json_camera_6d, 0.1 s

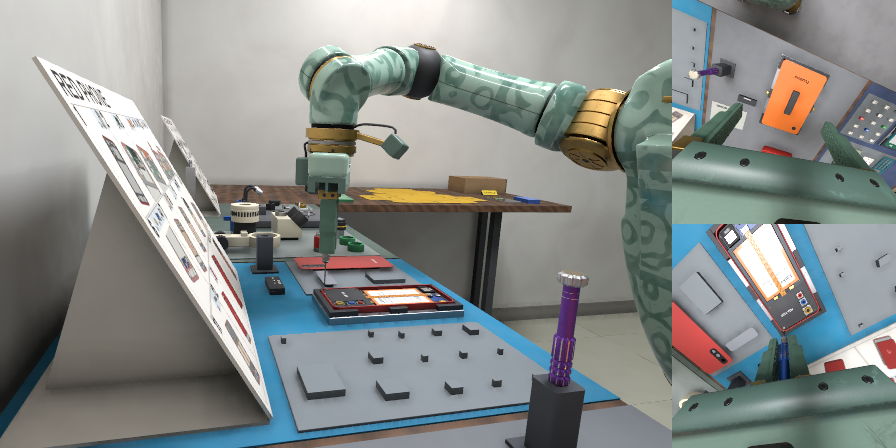R -11 25 640, -4 98 18, -7 17 -98, 13. L 232 -29 147, -4 98 18, 40 18 -90, 110. Base. Camera 221, 5 -98 -18
{"right": {"position": [-0.011, 0.025, 0.640], "rotation": [0.996, 0.055, -0.063, -0.072, 0.172, -0.982], "gripper": 0.013}, "left": {"position": [0.232, -0.029, 0.147], "rotation": [0.914, -0.031, 0.405, 0.404, 0.179, -0.897], "gripper": 0.110}, "base": [0.000, 0.000, 0.000]}

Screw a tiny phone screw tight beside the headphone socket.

{"right": {"position": [-0.011, 0.030, 0.642], "rotation": [0.953, 0.093, -0.290, -0.301, 0.154, -0.941], "gripper": 0.000}, "left": {"position": [0.232, -0.029, 0.147], "rotation": [0.914, -0.031, 0.405, 0.404, 0.179, -0.897], "gripper": 0.110}, "base": [0.000, 0.000, 0.000]}
